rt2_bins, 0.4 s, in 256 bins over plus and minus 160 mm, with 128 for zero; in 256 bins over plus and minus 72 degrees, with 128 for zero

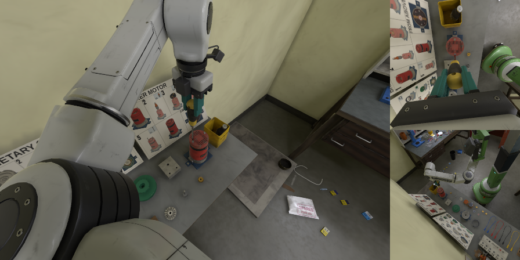R 834 161 353, 0 0 -100, -70 -72 0, 31. Base. Head -6 52. Camera 517 187 651, 61 -6 -79, -10 -99 0

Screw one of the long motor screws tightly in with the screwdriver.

0 128 128 121 128 128 65 197 128 128 128 128 128
